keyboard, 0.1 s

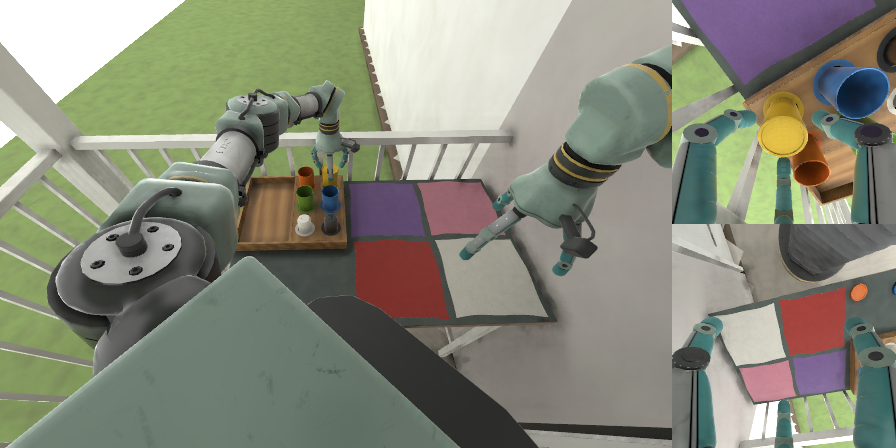R 293 362 239, 0 100 0, -75 0 66, 142, tips 0 -82 147, 71 41 147, -71 41 147. L -20 580 676, 0 100 0, 2 0 -100, 72, tips 0 44 146, 37 -22 146, -38 -22 146. Base. Head 41 53. Camera 703, 0 80 60, 100 0 0

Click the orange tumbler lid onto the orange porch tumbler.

L> r3 index 1 -1 0
